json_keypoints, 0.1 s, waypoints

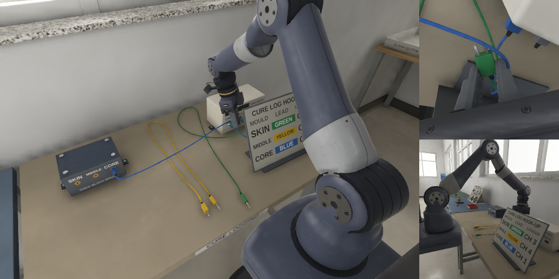R 535 -99 103, -22 -19 -96, 67 -75 -1, 19. Base. Camera -18 364 645, 64 -40 -66, -53 -85 -1
{"arm": {"points": [561.9, -76.8, 217.4, 522.3, -84.6, 102.7, 548.3, -113.7, 102.3]}, "base": [0.0, 0.0, 0.000]}

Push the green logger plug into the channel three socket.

{"arm": {"points": [567.8, -135.1, 211.6, 541.5, -132.6, 94.2, 547.9, -151.6, 94.0]}, "base": [0.0, -0.4, 0.000]}
